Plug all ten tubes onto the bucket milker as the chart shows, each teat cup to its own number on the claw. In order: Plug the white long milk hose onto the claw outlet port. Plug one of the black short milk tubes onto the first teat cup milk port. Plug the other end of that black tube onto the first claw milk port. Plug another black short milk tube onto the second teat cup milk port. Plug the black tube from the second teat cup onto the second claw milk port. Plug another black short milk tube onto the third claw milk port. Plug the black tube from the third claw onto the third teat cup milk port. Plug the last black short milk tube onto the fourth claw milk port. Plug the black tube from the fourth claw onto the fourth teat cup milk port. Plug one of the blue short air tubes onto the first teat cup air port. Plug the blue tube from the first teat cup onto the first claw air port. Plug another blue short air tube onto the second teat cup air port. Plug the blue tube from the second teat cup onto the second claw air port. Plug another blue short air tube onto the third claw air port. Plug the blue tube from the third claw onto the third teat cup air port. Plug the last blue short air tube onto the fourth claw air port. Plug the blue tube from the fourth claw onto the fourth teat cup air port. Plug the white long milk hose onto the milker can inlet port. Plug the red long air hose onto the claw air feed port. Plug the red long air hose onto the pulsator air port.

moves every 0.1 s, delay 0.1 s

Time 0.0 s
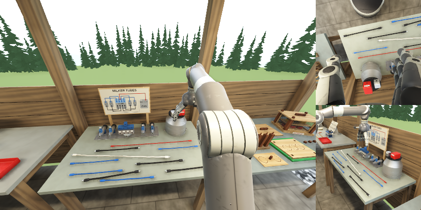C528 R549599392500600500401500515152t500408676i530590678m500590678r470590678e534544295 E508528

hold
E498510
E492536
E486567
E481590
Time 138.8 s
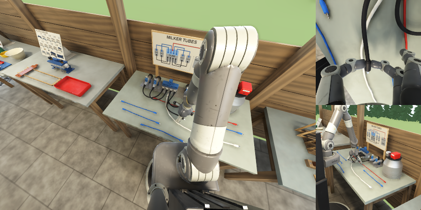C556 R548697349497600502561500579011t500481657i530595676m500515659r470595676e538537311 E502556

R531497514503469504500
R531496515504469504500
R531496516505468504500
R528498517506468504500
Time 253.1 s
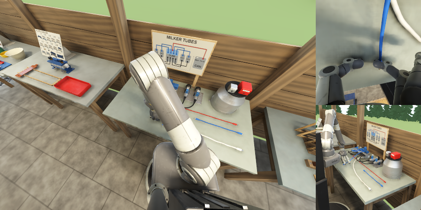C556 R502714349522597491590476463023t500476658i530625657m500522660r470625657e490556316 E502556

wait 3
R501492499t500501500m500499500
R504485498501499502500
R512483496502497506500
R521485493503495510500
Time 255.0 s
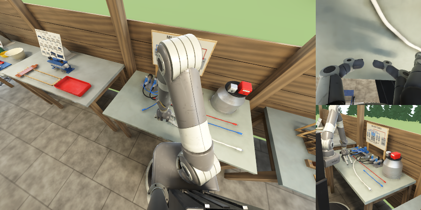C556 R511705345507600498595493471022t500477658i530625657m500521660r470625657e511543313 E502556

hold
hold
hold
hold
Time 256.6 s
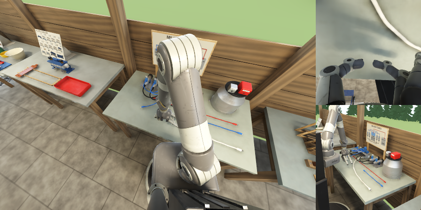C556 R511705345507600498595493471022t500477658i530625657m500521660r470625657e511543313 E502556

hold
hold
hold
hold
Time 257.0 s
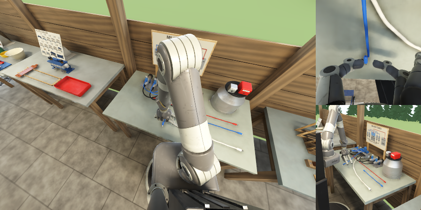C556 R511705345507600498595493471022t500477658i530625657m500521660r470625657e511543313 E502556

hold
hold
hold
hold
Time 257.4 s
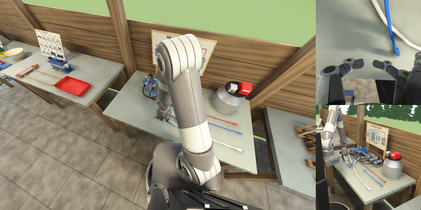C556 R511705345507600498595493471022t500477658i530625657m500521660r470625657e511543313 E502556

hold
hold
hold
hold
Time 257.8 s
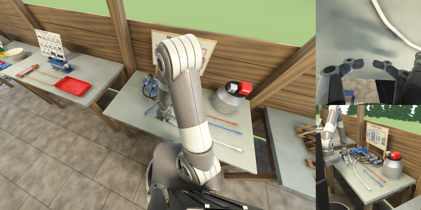C556 R511705345507600498595493471022t500477658i530625657m500521660r470625657e511543313 E502556

hold
hold
hold
hold
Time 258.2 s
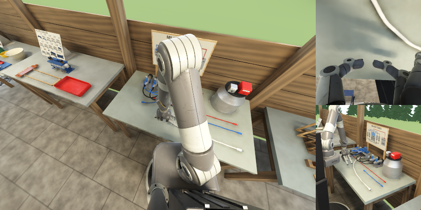C556 R511705345507600498595493471022t500477658i530625657m500521660r470625657e511543313 E502556

hold
hold
hold
hold
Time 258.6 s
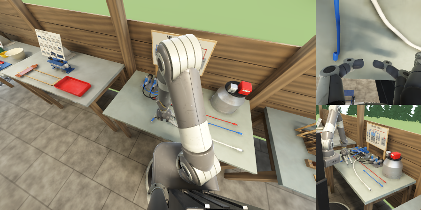C556 R511705345507600498595493471022t500477658i530625657m500521660r470625657e511543313 E502556

hold
hold
hold
hold
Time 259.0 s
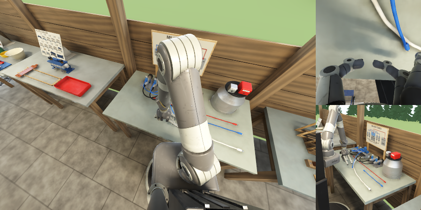C556 R511705345507600498595493471022t500477658i530625657m500521660r470625657e511543313 E502556

hold
hold
hold
hold
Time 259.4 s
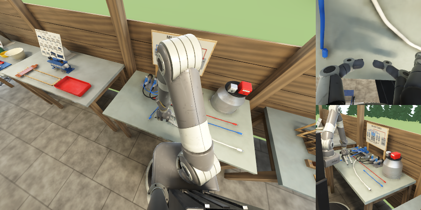C556 R511705345507600498595493471022t500477658i530625657m500521660r470625657e511543313 E502556

hold
hold
hold
hold
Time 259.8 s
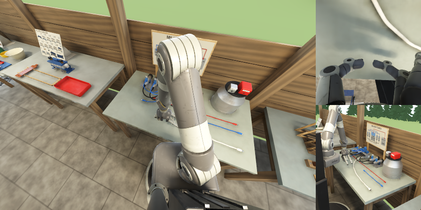C556 R511705345507600498595493471022t500477658i530625657m500521660r470625657e511543313 E502556

hold
hold
hold
hold
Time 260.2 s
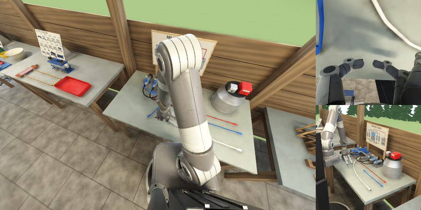C556 R511705345507600498595493471022t500477658i530625657m500521660r470625657e511543313 E502556

hold
hold
hold
hold
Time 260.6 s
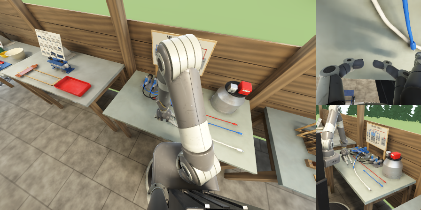C556 R511705345507600498595493471022t500477658i530625657m500521660r470625657e511543313 E502556

hold
hold
hold
hold
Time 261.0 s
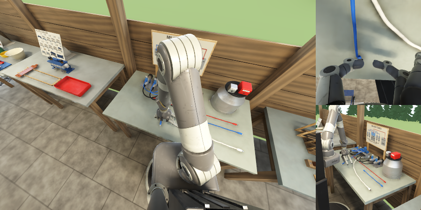C556 R511705345507600498595493471022t500477658i530625657m500521660r470625657e511543313 E502556

hold
hold
hold
hold
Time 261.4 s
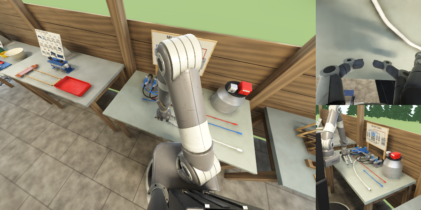C556 R511705345507600498595493471022t500477658i530625657m500521660r470625657e511543313 E502556

hold
hold
hold
hold
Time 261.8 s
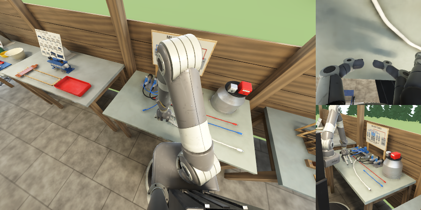C556 R511705345507600498595493471022t500477658i530625657m500521660r470625657e511543313 E502556

hold
hold
hold
hold
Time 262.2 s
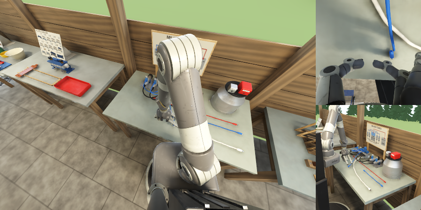C556 R511705345507600498595493471022t500477658i530625657m500521660r470625657e511543313 E502556

hold
hold
hold
hold
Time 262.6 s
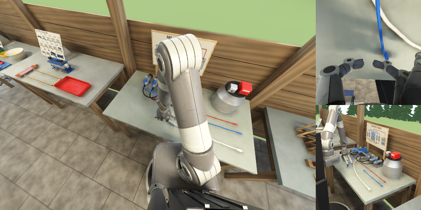C556 R511705345507600498595493471022t500477658i530625657m500521660r470625657e511543313 E502556

hold
hold
hold
hold
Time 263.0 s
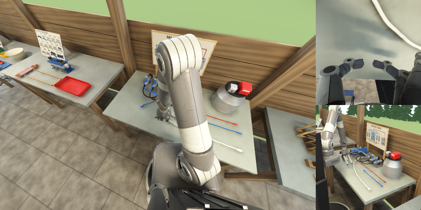C556 R511705345507600498595493471022t500477658i530625657m500521660r470625657e511543313 E502556

hold
hold
hold
hold
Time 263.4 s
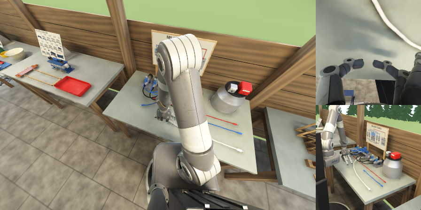C556 R511705345507600498595493471022t500477658i530625657m500521660r470625657e511543313 E502556

hold
hold
hold
hold
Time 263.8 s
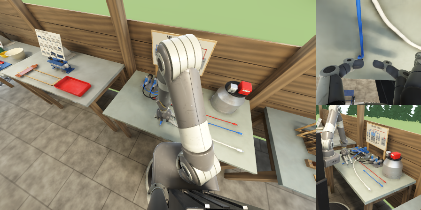C556 R511705345507600498595493471022t500477658i530625657m500521660r470625657e511543313 E502556

hold
hold
hold
hold
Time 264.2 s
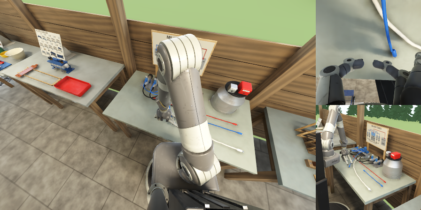C556 R511705345507600498595493471022t500477658i530625657m500521660r470625657e511543313 E502556

hold
hold
hold
hold
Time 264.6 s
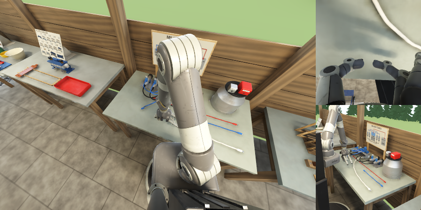C556 R511705345507600498595493471022t500477658i530625657m500521660r470625657e511543313 E502556

hold
hold
hold
hold
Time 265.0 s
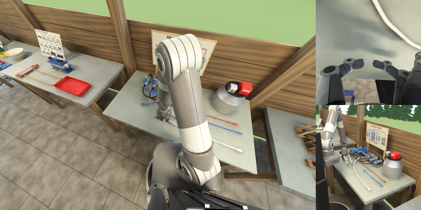C556 R511705345507600498595493471022t500477658i530625657m500521660r470625657e511543313 E502556

hold
hold
hold
hold
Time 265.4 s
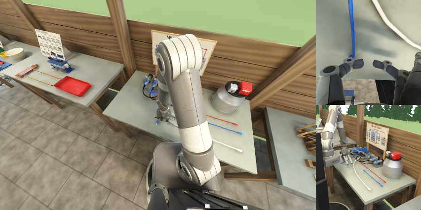C556 R511705345507600498595493471022t500477658i530625657m500521660r470625657e511543313 E502556

hold
hold
R496500502498501497500t500497500m500503500
R490500503497503493500t500489501m500511500
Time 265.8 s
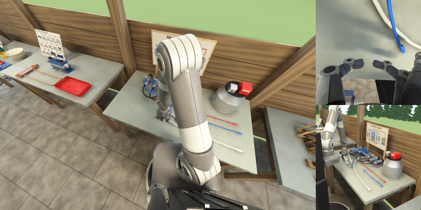C556 R511705345507600498595493471022t500477658i530625657m500521660r470625657e511543313 E502556

R485499504496504489500t500488501m500511500
R483498505496505487500
R485499505496504488500t500496500
R488500504497503491500t500498499
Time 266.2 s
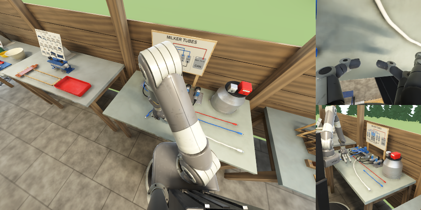C556 R506705347521598492591478466042t500466659i530625657m500532660r470625657e497548311 E502556

R494500502499502495500
hold
hold
hold
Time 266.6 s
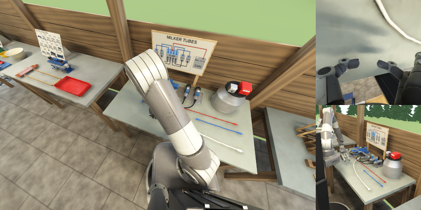C556 R503704348529595488588469464045t500465658i530625657m500533660r470625657e489552310 E502556

hold
hold
hold
hold
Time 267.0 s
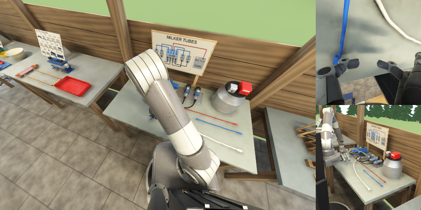C556 R503704348529595488588469464045t500465658i530625657m500533660r470625657e489551310 E502556

hold
hold
hold
hold
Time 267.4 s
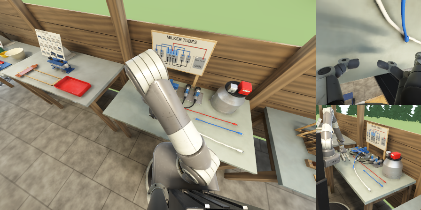C556 R503704348528595488588469464045t500465658i530625657m500533660r470625657e489551310 E502556

hold
hold
hold
hold
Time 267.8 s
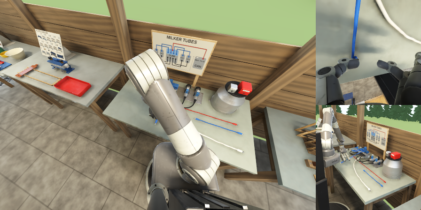C556 R503704348528595488588469464045t500465658i530625657m500533660r470625657e489551310 E502556

hold
hold
hold
hold
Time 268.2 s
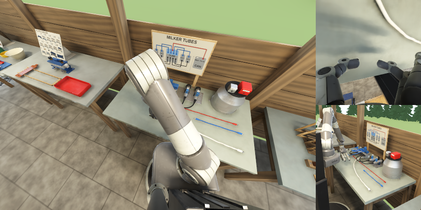C556 R503704348528595488588469464045t500465658i530625657m500533660r470625657e489551310 E502556

hold
hold
hold
hold
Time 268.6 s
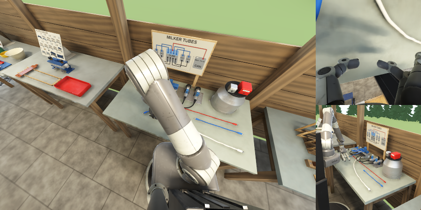C556 R503704348528595488588469464045t500465658i530625657m500533660r470625657e489551310 E502556

hold
hold
hold
hold
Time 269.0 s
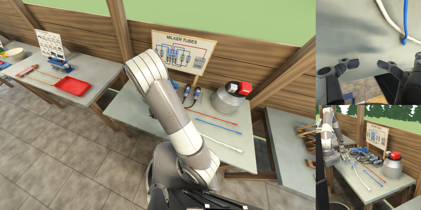C556 R503704348528595488588469464045t500465658i530625657m500533660r470625657e489551310 E502556

hold
hold
hold
hold
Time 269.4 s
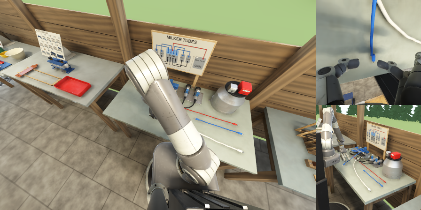C556 R503704348528595488588469464045t500465658i530625657m500533660r470625657e489551310 E502556

hold
hold
hold
hold
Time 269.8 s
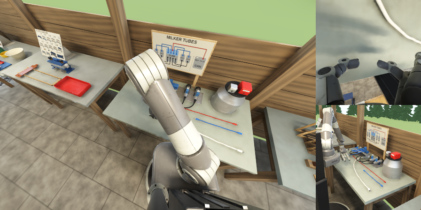C556 R503704348528595488588469464045t500465658i530625657m500533660r470625657e489551310 E502556

hold
hold
hold
hold
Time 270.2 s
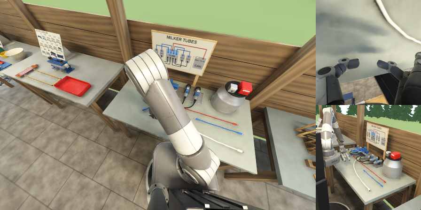C556 R503704348528595488588469464045t500465658i530625657m500533660r470625657e489551310 E502556

hold
hold
hold
hold
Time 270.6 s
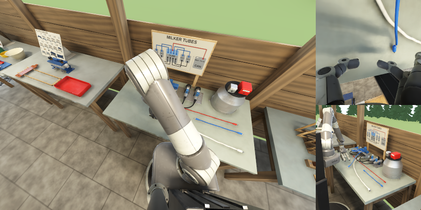C556 R503704348528595488588469464045t500465658i530625657m500533660r470625657e489551310 E502556

hold
hold
hold
hold
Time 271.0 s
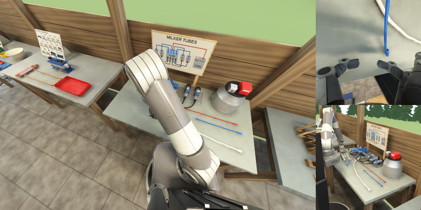C556 R503704348528595488588469464045t500465658i530625657m500533660r470625657e489551310 E502556

hold
hold
hold
hold
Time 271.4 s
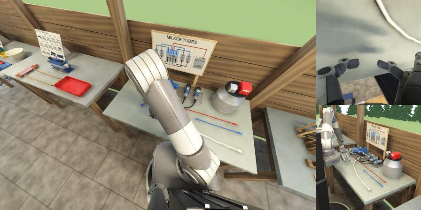C556 R503704348528595488588469464045t500465658i530625657m500533660r470625657e489551310 E502556

hold
hold
hold
hold
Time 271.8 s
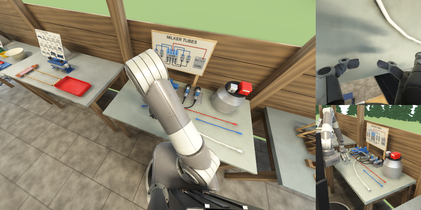C556 R503704348528595488588469464045t500465658i530625657m500533660r470625657e489551310 E502556

hold
hold
hold
hold
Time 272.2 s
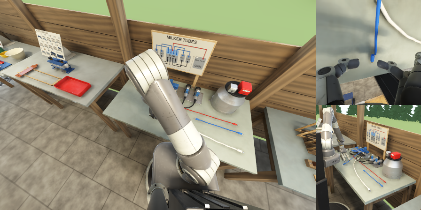C556 R503704348528595488588469464045t500465658i530625657m500533660r470625657e489551310 E502556

hold
hold
hold
hold
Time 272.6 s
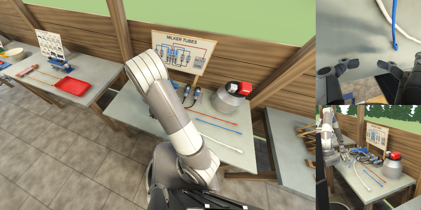C556 R503704348528595488588469464045t500465658i530625657m500533660r470625657e489551310 E502556

hold
hold
hold
hold
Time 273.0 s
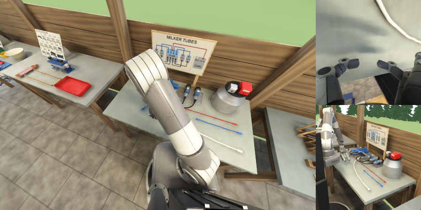C556 R503704348528595488588469464045t500465658i530625657m500533660r470625657e489551310 E502556

hold
hold
hold
hold
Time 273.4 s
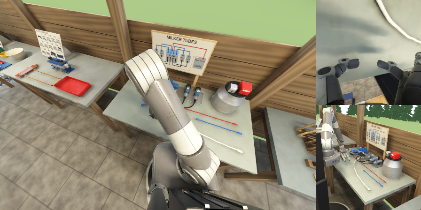C556 R503704348528595488588469464045t500465658i530625657m500533660r470625657e489551310 E502556

hold
hold
hold
hold
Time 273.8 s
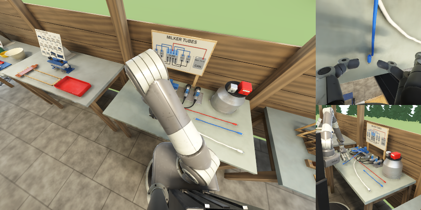C556 R503704348528595488588469464045t500465658i530625657m500533660r470625657e489551310 E502556

hold
hold
hold
hold
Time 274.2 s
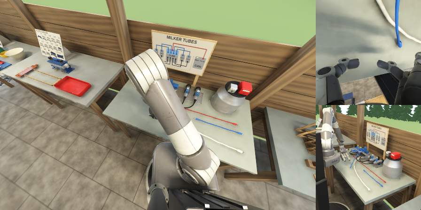C556 R503704348528595488588469464045t500465658i530625657m500533660r470625657e489551310 E502556

hold
hold
hold
hold
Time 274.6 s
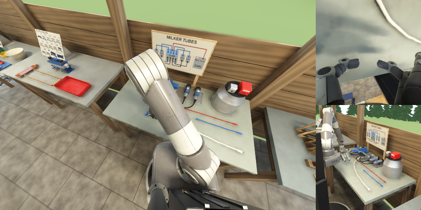C556 R503704348528595488588469464045t500465658i530625657m500533660r470625657e489551310 E502556

hold
hold
hold
hold
